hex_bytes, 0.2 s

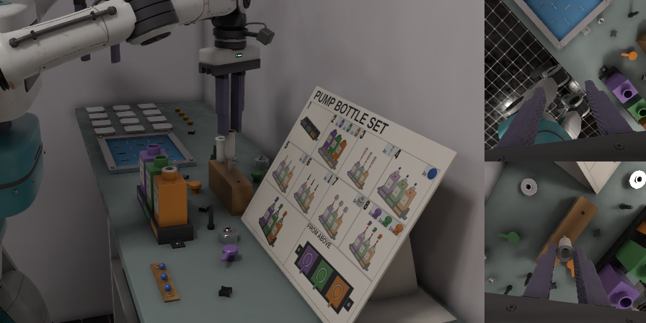R -20 346 1199, 0 100 0, -70 0 -71, 26. L -302 220 1298, 0 100 0, 97 0 -25, 59. Base. Camera 509, 1 33 94, 100 -2 0

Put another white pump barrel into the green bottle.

7F086E610800800800D7E800800800800800800891800800800
